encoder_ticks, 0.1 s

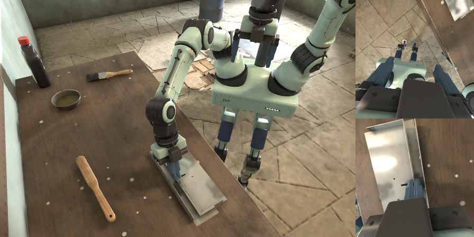R joints -3 47 -15 62 11 54 -63, 587 -209 922, 23 25 -94, 75 -67 0, 1. L joints -48 21 3 79 -17 93 52, 292 -58 1189, 0 0 -100, 0 -100 0, 94. Torso joints 340. Camera 991 -79 1583, -68 -21 -70, -29 96 0
2018,2586,1874,2756,2168,2666,1334,1,1504,2288,2087,2951,1856,3105,2634,94,340

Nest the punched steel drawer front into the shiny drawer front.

2022,2588,1877,2758,2172,2664,1331,0,1504,2288,2087,2951,1856,3105,2634,94,340
